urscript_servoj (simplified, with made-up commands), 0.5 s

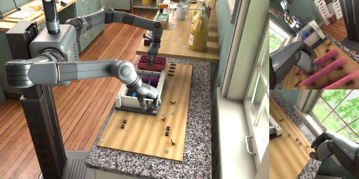R joints 61 116 -60 128 92 -47 31, 520 -378 215, -1 0 -100, 100 10 -1, 14, tips 17 32 124, 25 62 124, 6 62 125, -13 40 67. L joints 71 73 -76 74 141 -81 -95, 561 313 68, -3 -11 -99, 21 97 -12, 18, tips 17 -29 123, 25 -64 125, 6 -63 125, -13 -40 67. Torso joints 686. Base. Camera 474 -1245 874, -1 84 -55, 100 2 0
right: servoj([1.0711, 2.0290, -1.0435, 2.2254, 1.6022, -0.8262, 0.5380])
right: rq_move(218)
right: set_thumb([0.017, 0.032, 0.124])
right: set_index([0.025, 0.062, 0.124])
right: set_middle([0.006, 0.062, 0.125])
right: set_ring([-0.013, 0.040, 0.067])
left: servoj([1.2356, 1.2715, -1.3308, 1.2913, 2.4656, -1.4124, -1.6555])
left: rq_move(208)
left: set_thumb([0.017, -0.029, 0.123])
left: set_index([0.025, -0.064, 0.125])
left: set_middle([0.006, -0.063, 0.125])
left: set_ring([-0.013, -0.040, 0.067])
set_torso([0.686])
set_base([0.000, 0.000, 0.0000])

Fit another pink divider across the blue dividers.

right: servoj([1.0711, 2.0281, -1.0434, 2.2249, 1.6015, -0.8269, 0.5385])
right: rq_move(216)
right: set_thumb([0.017, 0.031, 0.124])
right: set_ring([-0.013, 0.041, 0.066])
left: servoj([1.2188, 1.2592, -1.3295, 1.2816, 2.4585, -1.4016, -1.6683])
left: rq_move(207)
left: set_thumb([0.017, -0.030, 0.123])
left: set_middle([0.006, -0.063, 0.124])
left: set_ring([-0.013, -0.040, 0.066])
set_base([0.000, 0.000, -0.0001])
